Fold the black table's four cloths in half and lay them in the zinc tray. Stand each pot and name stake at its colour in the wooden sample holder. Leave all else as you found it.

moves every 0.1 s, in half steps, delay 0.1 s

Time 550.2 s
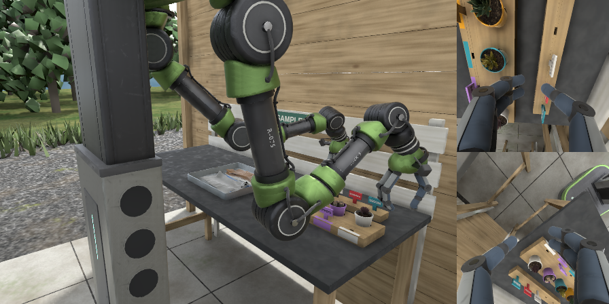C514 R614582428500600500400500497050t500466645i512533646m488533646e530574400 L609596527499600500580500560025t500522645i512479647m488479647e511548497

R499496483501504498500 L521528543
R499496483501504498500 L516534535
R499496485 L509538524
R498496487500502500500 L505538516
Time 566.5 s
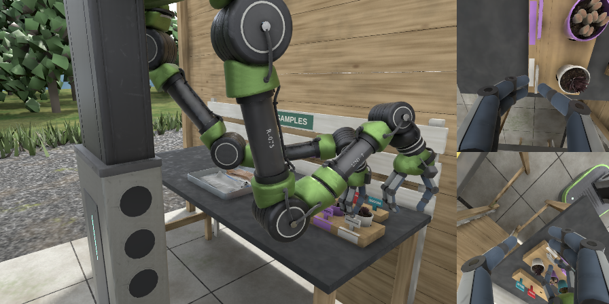C514 R615582423500600500400500500050t500466645i512533646m488533646e530574399 L600605465497600497584504555014t500516645i512486646m488485647e502557471

hold
L499498502
hold
hold
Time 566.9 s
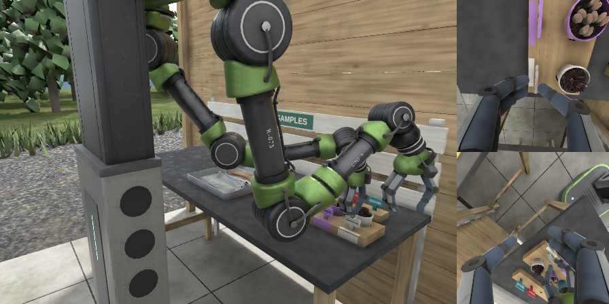C514 R615582423500600500400500500050t500466645i512533646m488533646e530574399 L600605465497600497584504555014t500516645i512486646m488485647e502557471

hold
R497498501 L496496501
R503498510500498500500t500509500i500491500m500491500 L493482502501498498500
R508498520500496500500t500512500i500488500m500489500 L490464503
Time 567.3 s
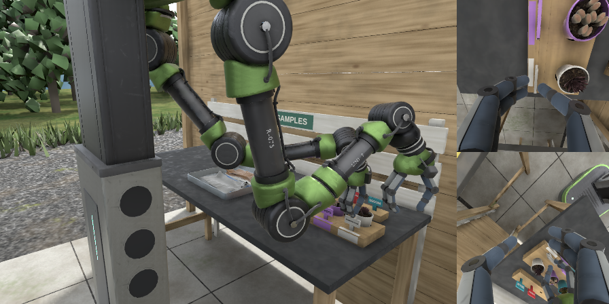C514 R615582423500600500400500500050t500466645i512533646m488533646e530574399 L600605465497600497584504555014t500516645i512486646m488485647e502556471

R514498528500494500500t500502500i500499500m500499500 L487450508501498498500
R517500531500494500500t500504499i500497499m500497499 L481446513503498499500
R518500534500492500500t500503500i500497500m500497500 L471450522503496499500
R519500536500492500500t500502500i500498500m500498500 L462458531503494499500
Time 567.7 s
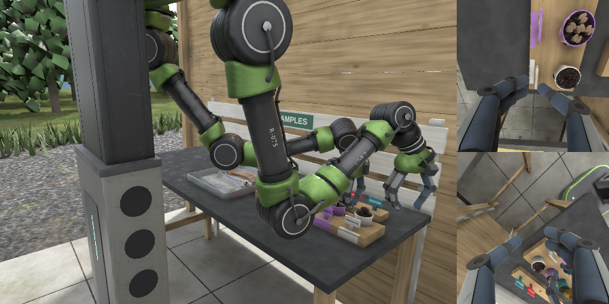C514 R618582427500600500400500497035t500474645i512526646m488526646e532573401 L598597467498600498583503556014t500516645i512486646m488485647e501557472

R519498538500492500500t500504499i500497500m500497500 L452462541503494499500
R520500541501492498500t500502500i500498500m500498500 L448462546501494496500t500505501i500495501m500495500
R522498541501492498500t500501500i500499500m500499500 L445464549501494496500t500513501i500486501m500487500
R522500541500492500500t500504499i500497499m500497499 L445468551501494498500t500521500i500479500m500479500
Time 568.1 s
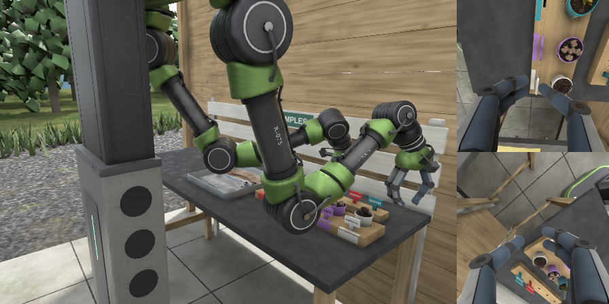C514 R622582434500600500400500492028t500478645i512522646m488523646e536572403 L591591473500600499581501559018t500519646i512484647m488483647e496561474

R523498544500492500500t500499500i500500501m500500501 L445476557503492499500t500525500i500474500m500475500
R525500544500490500500t500502500i500498500m500498500 L443486563502492501500t500521500i500478500m500478500
R524500546501490498500t500499501i500501501m500501501 L441492567502490501500
R524500548501490498500t500503499i500498499m500498499 L438494570499490502500t500506499
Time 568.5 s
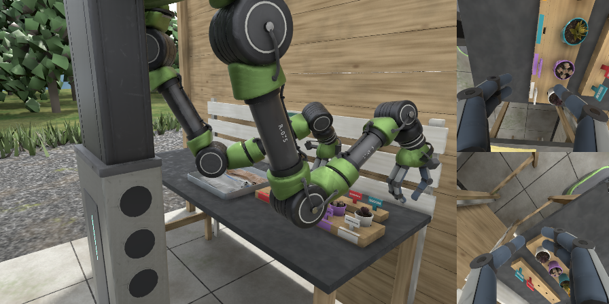C514 R626582441499600500401499487025t500479645i512521646m488522646e541570407 L581587483501600500578499562071t500545646i512457647m488456647e489565477

R518502553501490498500t500500501i500499500m500499500 L438494570500490500500
R514504553500490500500t500499501 L436494571500490500500
R510506556500488500500i500500501m500500501 L435494573500490500500
R510506556500488500500 L435494573500490500500
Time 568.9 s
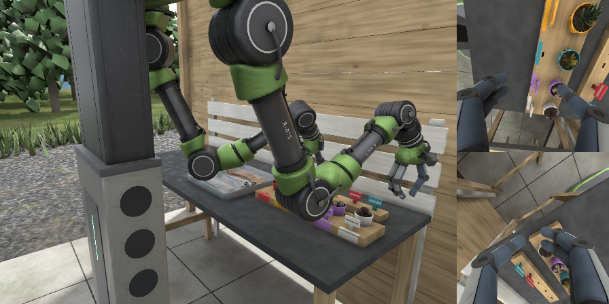C514 R630583450500600500402500481025t500479645i512521646m488521646e545568410 L571586495501600500574500567079t500549645i512453647m488452647e481569481

R510508558501488498500 L434494575500490500500
R510508558501490498500 L434494575502490501500
R508508558501490498500 L434494577501490503500
R510506558500490500500 L434494577501490503500
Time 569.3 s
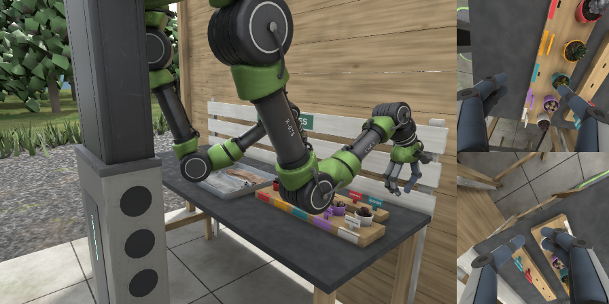C514 R632585460500600500403500474025t500478646i512521647m488521647e548566414 L560586508501600500570499571079t500549645i512453647m488452647e474572485

R510508558500488500500 L434494577500490500500
R510506558500488500500 L434494577500488500500
R510508558502488501500 L432494574500490500500
R510506558503488499500 L432494574502488501500
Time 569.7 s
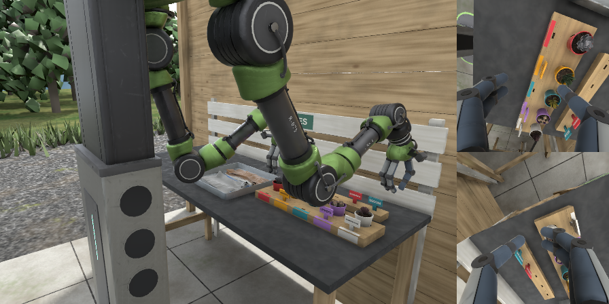C514 R634586470500600499405499468025t500478646i512521647m488521647e551563419 L550585521501600500566500575079t500549645i512453647m488452647e467573487

R510508558501488498500 L434496575502488501500
R510508558501488498500 L436496575502486501500
R508510556500490500500 L438496576500484500500
R505512553500490500500 L439498574500484500500
